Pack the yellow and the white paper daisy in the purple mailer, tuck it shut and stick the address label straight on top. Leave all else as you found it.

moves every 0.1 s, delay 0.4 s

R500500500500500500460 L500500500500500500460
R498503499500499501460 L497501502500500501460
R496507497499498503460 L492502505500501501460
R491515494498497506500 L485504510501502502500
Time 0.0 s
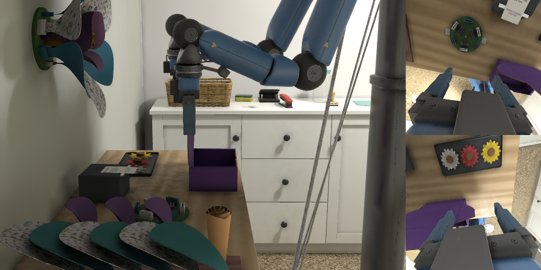C512 R483565671500600500497500600094e557529691 L494569572500600500497500600094e569534587

R485524490497495509460 L477507516501502504460
R483529488497494510472 L474511520501503503468
R483529487497493511500 L476513522500505502500
R485524489498494510500 L482512519500505501500
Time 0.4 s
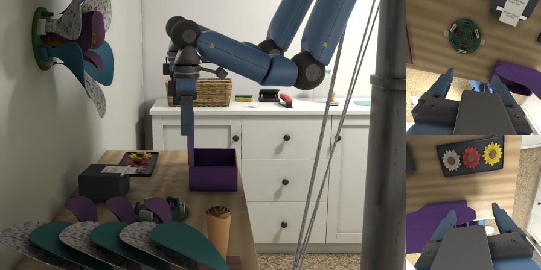C512 R481567670497600499495501600077e557530691 L491569574499600500498500600081e568533587

R490516492499496507500 L488508513
R495508496499498504500 L494504507500501501500
R499503498
L501500500
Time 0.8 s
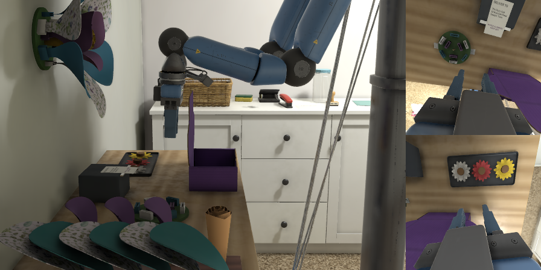C512 R474580665483598494486504599042e560531691 L481575583495600501504499600042e562531589

hold
hold
B503498494
B509493479
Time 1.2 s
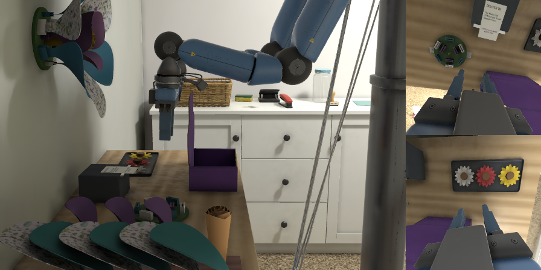C512 R472583663478597492483504598042e561531690 L478576585495600501506499600042e560530590

B516486461
B520481449
B522479447
B520481453
